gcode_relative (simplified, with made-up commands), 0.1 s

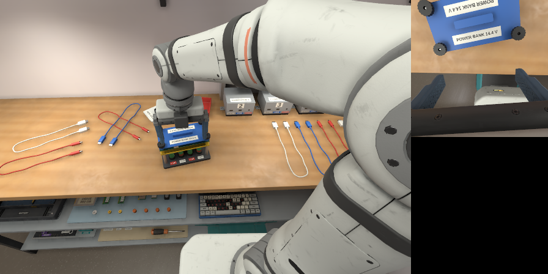R 366 207 182, 1 1 -100, 13 -99 -1, 110. Base. Camera 2 148 582, 67 -1 -74, -1 -100 0

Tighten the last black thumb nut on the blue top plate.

G91 G1 X-1.3 Y-1.5 Z0.0 A0.2 B-0.1 C0.9 S109.7
